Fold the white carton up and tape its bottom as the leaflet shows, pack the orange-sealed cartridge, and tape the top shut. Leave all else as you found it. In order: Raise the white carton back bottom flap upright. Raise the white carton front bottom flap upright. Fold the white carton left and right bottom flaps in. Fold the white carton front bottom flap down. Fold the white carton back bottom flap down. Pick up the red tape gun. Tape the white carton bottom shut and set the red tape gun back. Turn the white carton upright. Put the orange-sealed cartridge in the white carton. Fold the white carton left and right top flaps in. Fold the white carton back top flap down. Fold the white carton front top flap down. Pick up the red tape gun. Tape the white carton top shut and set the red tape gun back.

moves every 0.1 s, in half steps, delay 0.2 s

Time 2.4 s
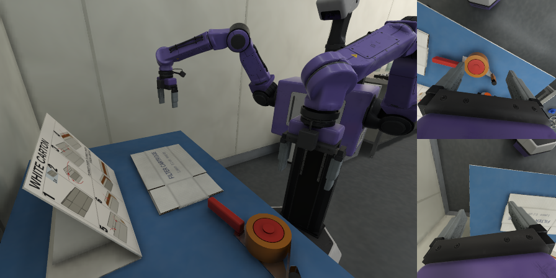C525 R452574506500600500573500431094e531498488 L556572351500600500573500431094e627498393

hold
R500494500 L500494500
R500480500e500482500 L500480500e500482500
R500462500e500464500 L500462500e500464500
R500452500e500450500 L500452500e500450500
R502456500e500454500 L502458501e500454500
R502472500e500470500 L500474500e500468500
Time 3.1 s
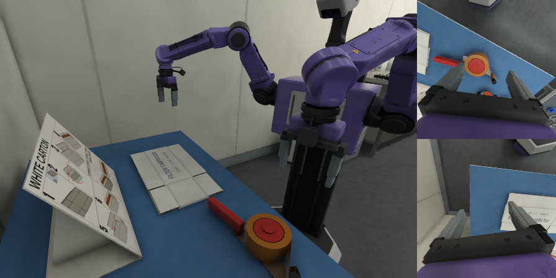C525 R452569506500600500573500431094e531493488 L556566351500600500573500431094e627493393

L500488500
R500498500
hold
hold
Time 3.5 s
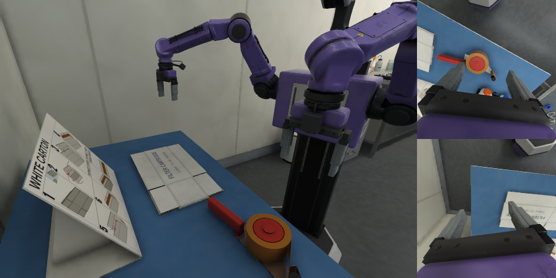C525 R452566506500600500573500431094e531489488 L556563351500600500573500431094e626489393

hold
R500500498
R499502488500496498500
R499508471499492496500
R500514451500486494500
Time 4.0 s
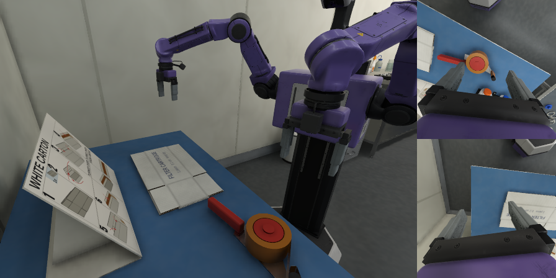C525 R452566506500600500573500431094e531489487 L556563351500600500573500431094e627489393

R503520429500478494500e496506491
R505524408500472492500e494506491
R511526390498466490500e493508489
R519528371497462486500e490512484
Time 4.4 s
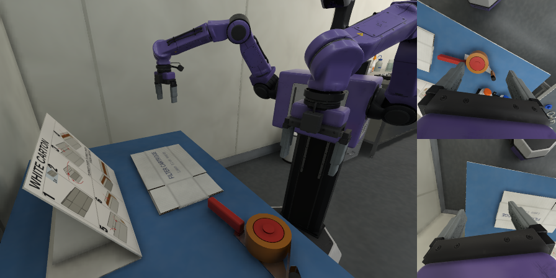C525 R452568497504600500579497439094e530490486 L556563351500600500573500431094e627489393

R527530355497458486500e489516480
R538530340496452484500e489516480
R549528329494448485500e488518478
R566522320492446485500e490518476
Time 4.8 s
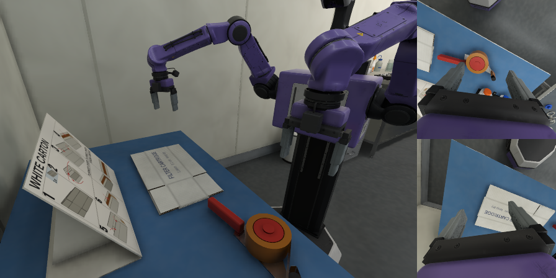C525 R455574474511599501591490459094e528493482 L556563351500600500573500431094e627489393

R581514314488444486500e492518475
R595504313486442487500e492518477
R608494316484440487500e492518477
R619482321481440488500e492518477
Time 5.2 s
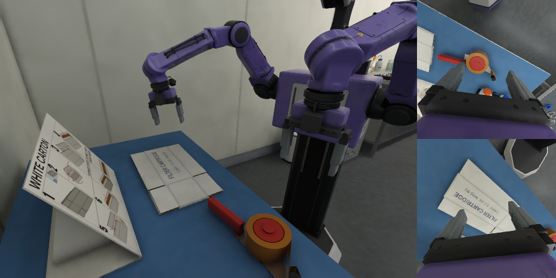C525 R467577442519598502598481492094e527496477 L556563351500600500573500431094e627489393

R628468329479442489500e494518477
R634454338475446490500e495518479
R638440351473448490500e495518481
R640428367471452491500e496516483
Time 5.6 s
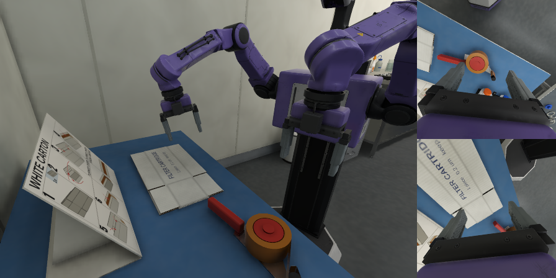C525 R488574411526597500592475529094e526499473 L556563351500600500573500431094e627489393

R636416385469454491500e496514484
R630406401469458491500e497514486
R619400416468462489500e497514486
R608398431468468489500e495512489
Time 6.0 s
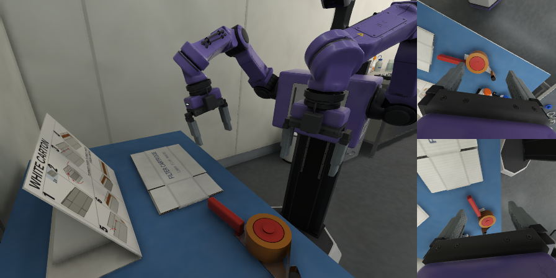C525 R512561388531595493578479559094e525502470 L556563351500600500573500431094e627489393

R596398447468472489500e496510493
R582400458471476491500e497508495
R571404470473480490500e497508495
R559412479475484490500e495508495
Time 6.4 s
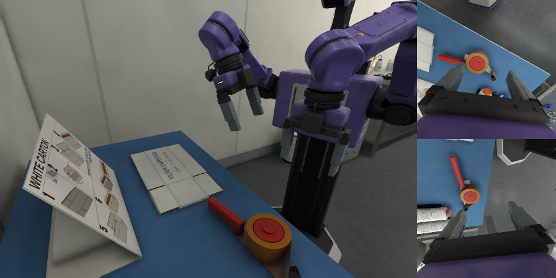C525 R532542375540590481562489577094e525504468 L556563351500600500573500431094e627489393

R546422486477486491500e495508497
R535434491482488492500e496506499
R526446496486492493500e497504497
R520460497490494494500e498502499
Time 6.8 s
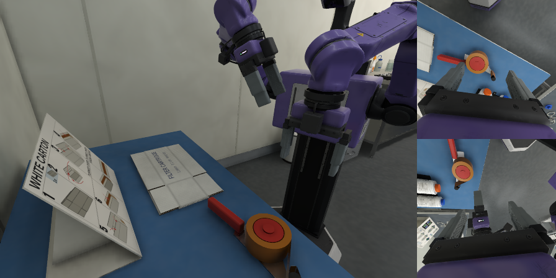C525 R541529372545585474555496583094e525505467 L556563351500600500573500431094e627489393

R512476499493496496500e498502499
R506488499
hold
hold
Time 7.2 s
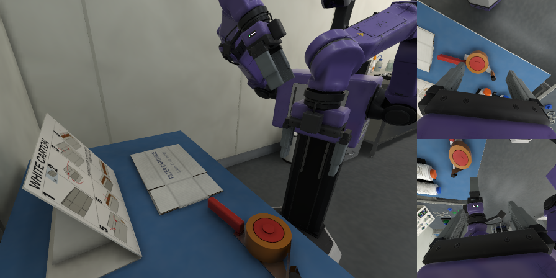C525 R544522372549582470552500585094e524505467 L556563351500600500573500431094e627489393

L500500500
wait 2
B497500493
B492500479
R501498504 B485501461
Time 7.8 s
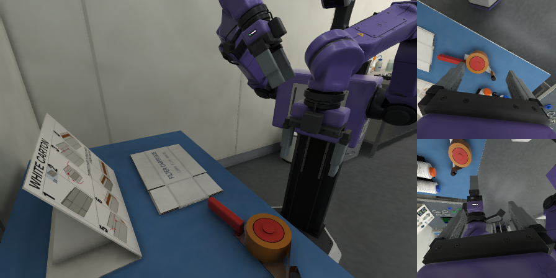C525 R544522372549582470552500586094e525505467 L556563351500600500573500431094e626489393

R500496508 L500496508 B479501446
R499496511 L498496509 B474501436
B472502431
B472502430
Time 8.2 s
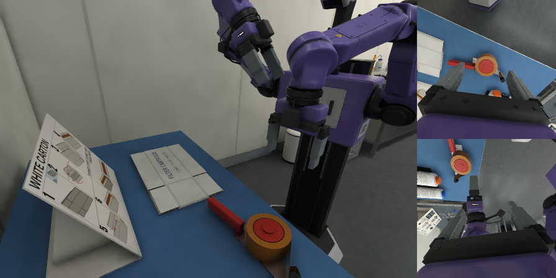C525 R536522391544582464563500577094e530505487 L545563368500600500562500422094e621489399

L500500500 B474502436
B478501447
B483501460
L501502496 B490500477
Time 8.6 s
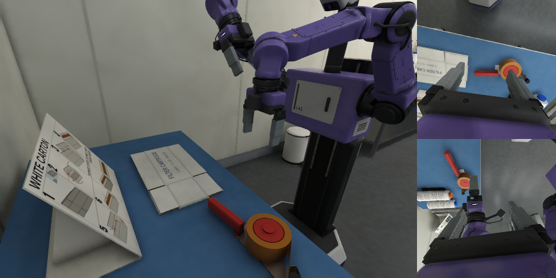C525 R530521417537582456577500564094e543505512 L535563393500600500546500411094e615489409

R500502494 L500502494 B499500490
R500502492 L500502492 B513500493
B529500487
B543499478
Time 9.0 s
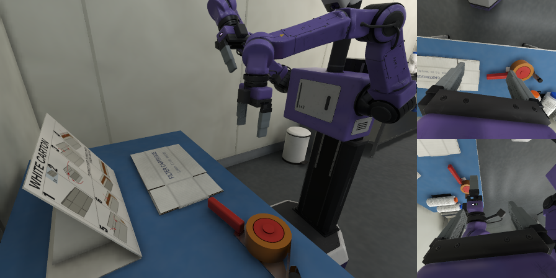C525 R530521423534582454580500561094e545505517 L533562399500600500542500409094e612489411

R485506500 L490506501 B553499471
B559498469
R497500503 B561498469
B557498471
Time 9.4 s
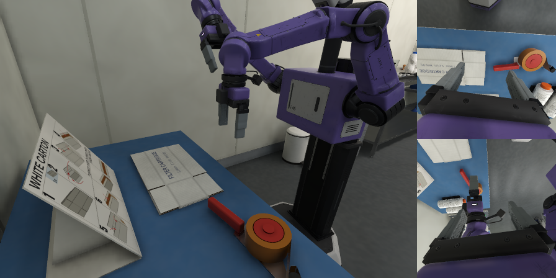C525 R508522422532582452583500555094e528505516 L510563398500600500536500407094e588489405

B548499476
B535499483
R508496500 B520500490
hold
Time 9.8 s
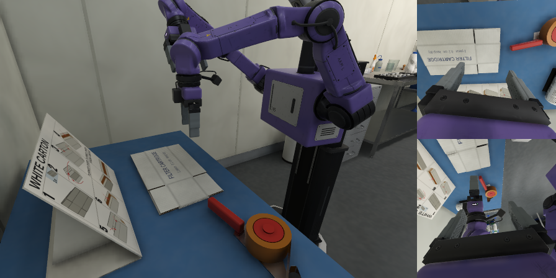C525 R482522424528582450587500549094e512505517 L482563400501600500529500404094e563489401

hold
hold
hold
hold
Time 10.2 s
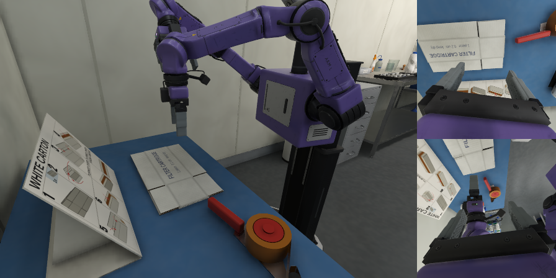C525 R480521425527582449588500548094e511505516 L480562401500600500528500404094e561489401

hold
hold
hold
Le500502485
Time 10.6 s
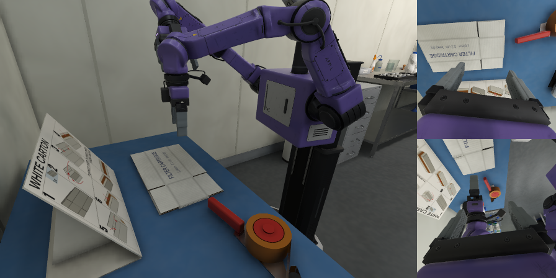C525 R479522425527582449588500548094e511505516 L479563401500600500528500404094e561489401

Le500506459
L500502500e499512432
Le496520420
Le494528421
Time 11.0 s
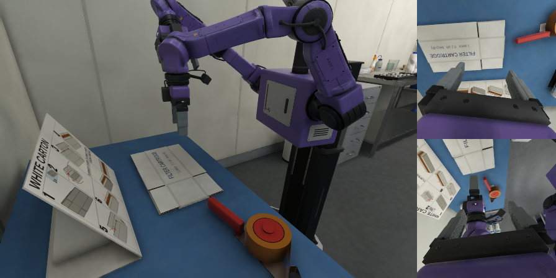C525 R480522425527582449588500548094e511505516 L480563401500600500528500404094e561490395

Le493534423
Le491534434
hold
hold
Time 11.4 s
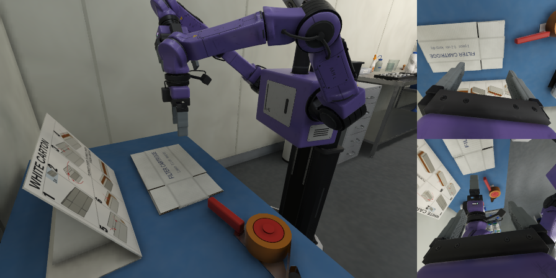C525 R480522425527582449588500547094e511505516 L480563401500600500528500404094e560495382

hold
R500502502500500500460 L500498502500502500460
R500514500500500500460 L509492510496508501460
R497532497500500500460 L518484522491520504460
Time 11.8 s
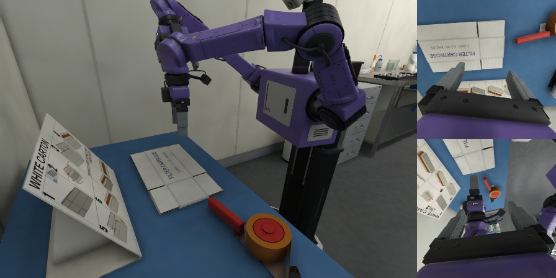C525 R480522425527582449588500548094e511505516 L480563401500600500528500404094e560496380

R494562493500500500482 L536470543481536507470
R492586492 L551458561476552510500e546460517
R490608492500498500500 L562448575470564512500e555456521
R489618490 L566444580466570513500e559458522
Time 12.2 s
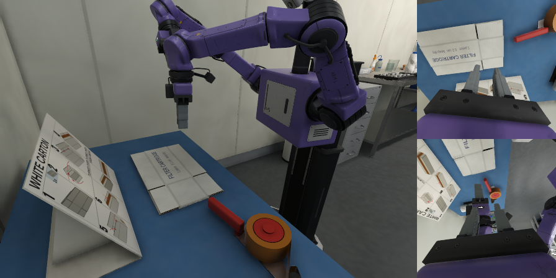C525 R479529424527582450588500548036e509508519 L483560405497600493514494401024e565492382

R491624480 L569440594464576513500e559458528
R489630480500500500500 L567444586460576514500e546470519
R486624487 L556468574462574514500e529486499
R487626489 L544500559464572513500e514498488
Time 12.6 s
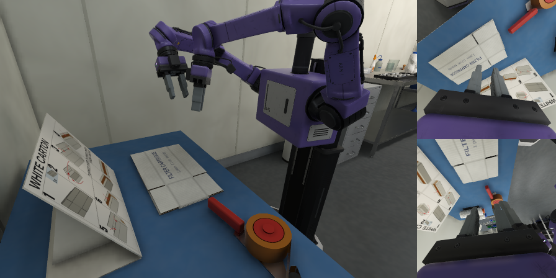C525 R477549422528582450587500549036e504515521 L495550420482596478473474407024e575485386

R486626487 L524546537466570513500e497508482
R486626487 L509584518470566512500e482516480
R486626487500498500500 L500612508473556509500e466522482
R488624486 L497624503479544507500e456526491
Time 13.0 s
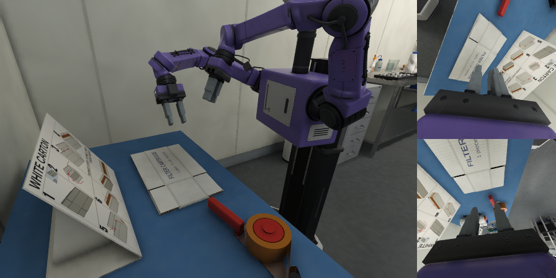C525 R475572420528582450587500549036e501524519 L502551429462588470441452435024e576485383

R489618488 L496630501487528505500e448526505
R489606490 L498632500495516503500e442528517
R492582492 L500632502
R495556495 L502632500
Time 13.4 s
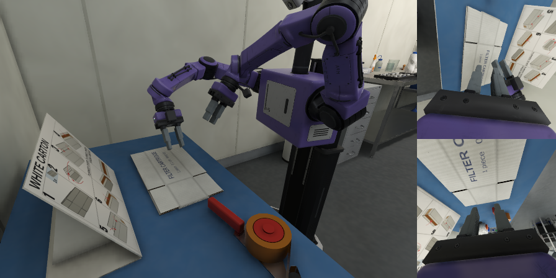C525 R472595417529582451587499550036e498535516 L501576430450582471429442459024e567490384

R497528497 L501628498
R500512500 L501618498
R500502500 L502592500
L500564500
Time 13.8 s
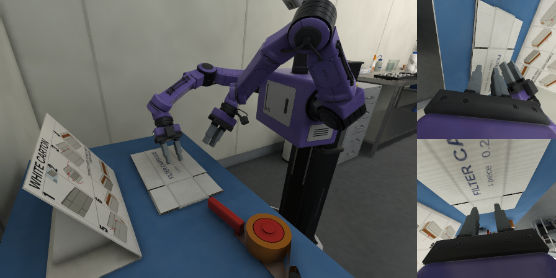C525 R472603417529582450587499550036e498539514 L502596430450582471429442460024e556495391

L500534498
L500516498
hold
hold
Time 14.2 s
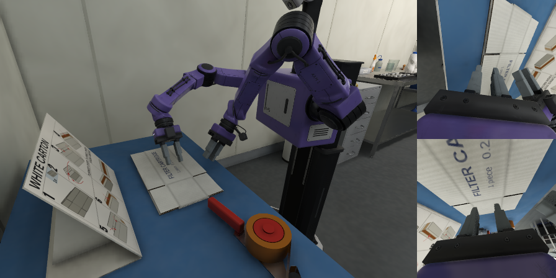C525 R472603417529582450587499550036e498539514 L502607430450582472429442459024e552499395

hold
R500512500 L496506499
R500526500 L491514496
R500546500500498500500 L483526492
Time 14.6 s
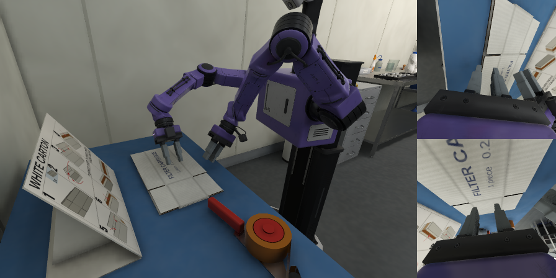C525 R472603417529582450587500550036e498539514 L501607430450582472429442459024e551499395

R498556499 L479534489500498500500
R498556499 L481536488
R498546500 L485530491e479524499
R500534500 L492524494
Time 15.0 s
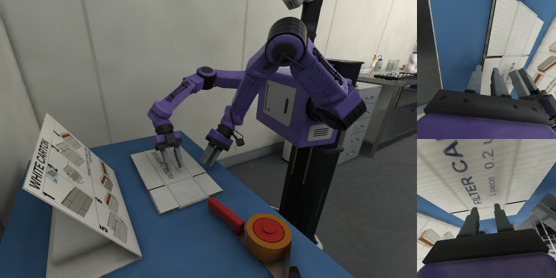C525 R471612416530582451586499551036e498544512 L498612428450582471429443458024e548503396

R500524500 L495516497
R502522500
L496506499
R502524500
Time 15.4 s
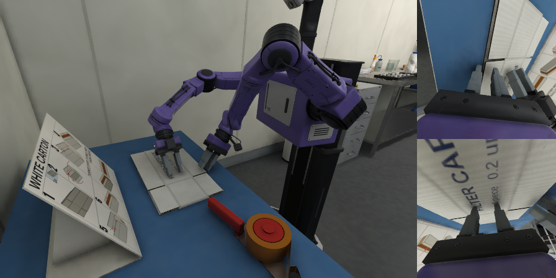C525 R471614416529581450586500550035e498545512 L497616428450582471430442459024e546505396

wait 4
L495502497
L495504495
hold
L495502497
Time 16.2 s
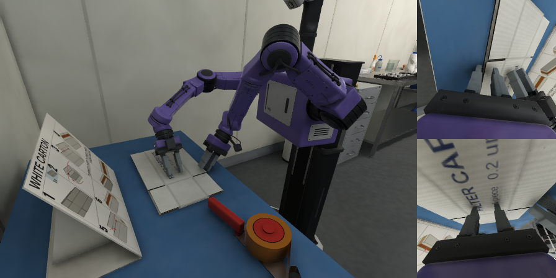C525 R471614416529581450586500550035e498545512 L497616428450582471430442459024e545506396

hold
L496502499
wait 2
L493502498
L489502497
L484504494
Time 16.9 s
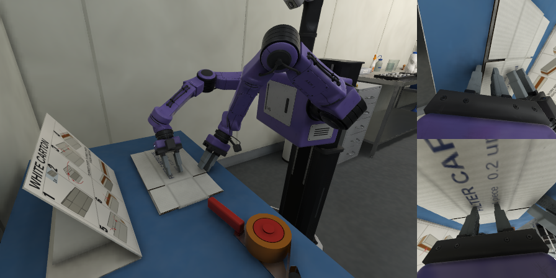C525 R471614416529581450586500550035e498545512 L497616428450582471430442459024e545506396

L482502492
L482502492
L484496494499502502500
L483488492498500507500
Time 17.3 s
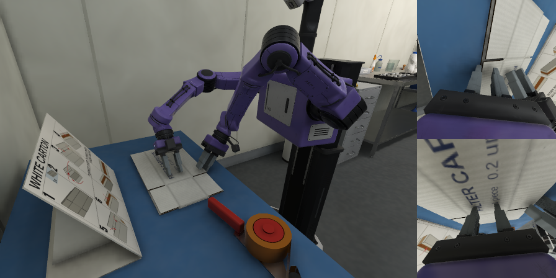C525 R471614416529581450586500550035e498546512 L495616427451582471429443458024e545506395

L483478492494500510500
L483470492493500512500
L481466490491500515500
L476462488492500517500e515482509
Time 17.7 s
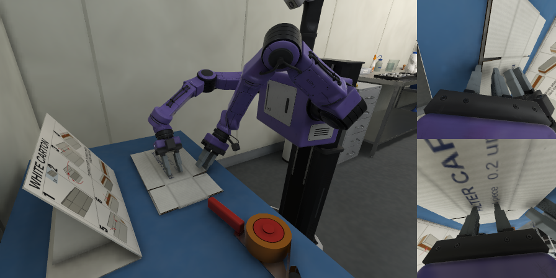C525 R471614416529581450586500550035e498546512 L495613427448580470431440460025e546504396

L472464487492500517500e512486507
L469466485492500517500e510488508
L465478482491500515500e504494509
L462494481
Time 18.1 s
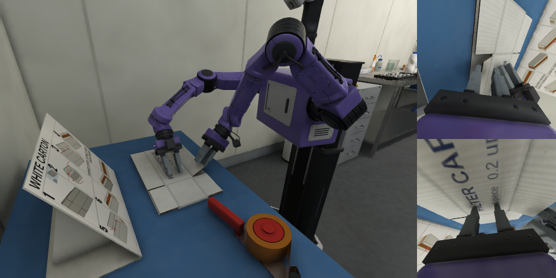C525 R471614416529581449587501550035e498546512 L493607426442575467435433463025e549501397

L466510482496500507500
L473518484
L483520490
L491520496
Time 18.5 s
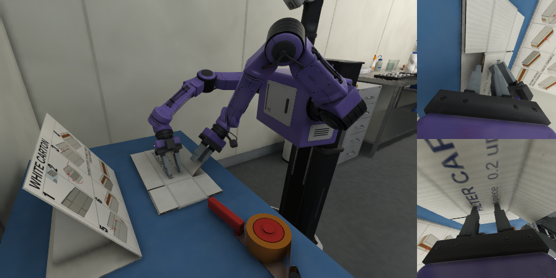C525 R471614416529581449587501550035e498546512 L489608423439571465438430464025e548502398

L498518499499498502476
L498514500
L496508499
L493504496500500500500
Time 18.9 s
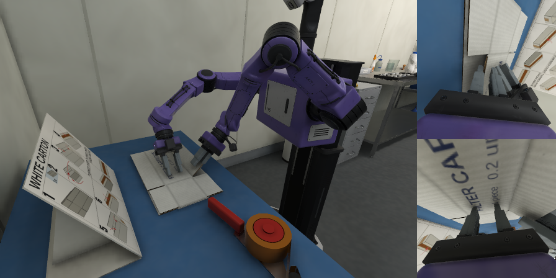C525 R471614416529581449587501550035e498546512 L490611424439571465439429464003e546504400

hold
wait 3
R498510509503498503500
R494492518504500507500
R484464535503502514500
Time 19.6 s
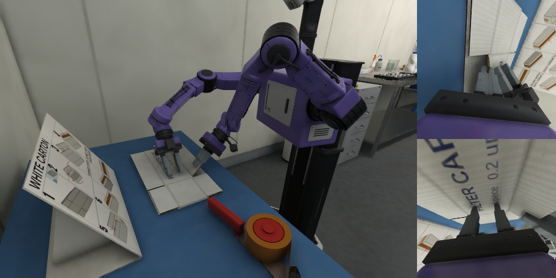C525 R471614416529581449587501550035e498545512 L490611424438570464439429465002e546504400

R476432550503506520500e500436564
R481412563503506528500
R494410572506508533500 L500502502
R506420581506510540500 L501492504506500492500
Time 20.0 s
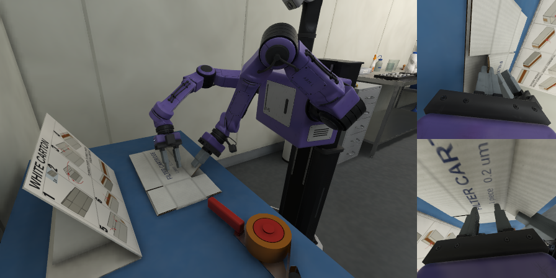C525 R468605424518585450587510548036e497536522 L489611423438570464440428465002e546504401

R515426589507510542500 L500480506511500485500
R522430594507510544500 L498460509516500475500e526482440
R524430593507510544500e573400583 L497446511521500468500e530484424
R525432589508512546500e580406572 L492436510524500463500e529492420
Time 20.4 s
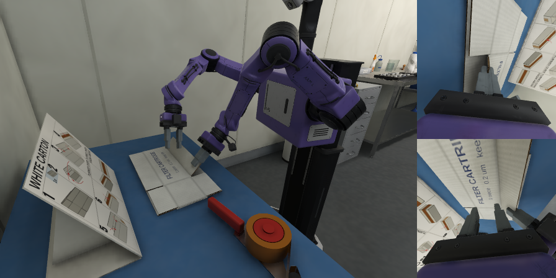C525 R469593437496588452586527544036e505516538 L488609424442574465436432463002e548502397

R523436583508512546500 L486432510525500461500e524504424
R522446569508512546500 L479434507525502459500e514516433
R520456553507512544500 L477436506525502459500e503526446
R517470533507512544500 L474440503526502458500
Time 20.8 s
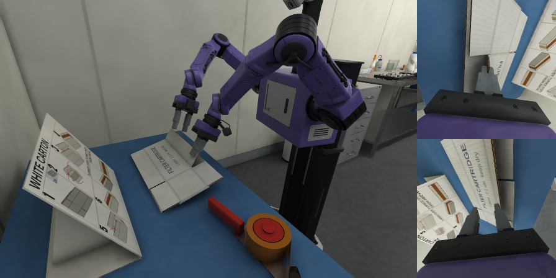C525 R473581452469584457578549539036e519501549 L487597426459588475424453455002e553502384

R516480521508512539500e551448475 L471444501525500459500
R511488512506508532500e526472481 L467450498525500461500
R508492506504506524500e509492494 L467456498522500464500
R503494503e501498498 L473468499517502471500
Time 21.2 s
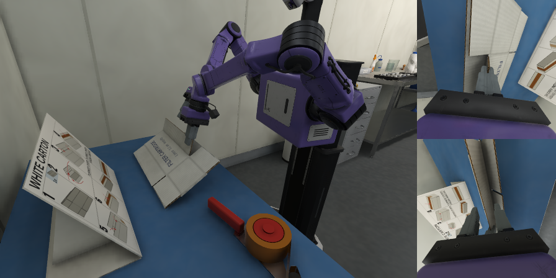C525 R476576458446575463566566536036e529491547 L482586426482598489416479450002e551506379

L482478501513502480500
L492490500507502488500
L496496501505500495500
L500502500
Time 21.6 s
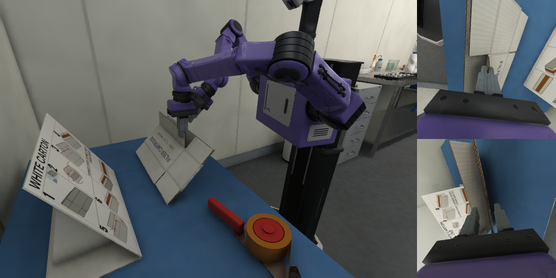C525 R477575459439571464561571536036e530491547 L478580426498600499413498450002e547510380

hold
hold
R493508498
R488516493
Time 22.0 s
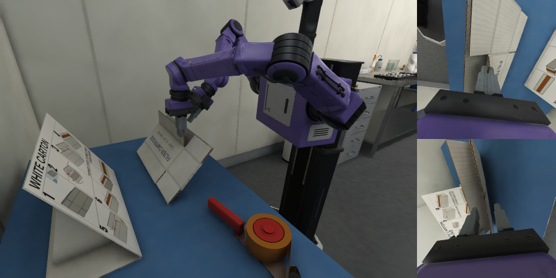C525 R477575459439571464561570536036e530491547 L477579426499600499413499450002e547510380

R478528487
R470534481
R468536481
R471532483500500500464
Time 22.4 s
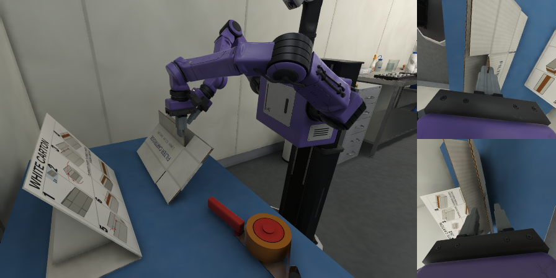C525 R475578457439571465561570536036e526493543 L478579426499600499413499450002e547510380

R481522488
R488512495
hold
hold
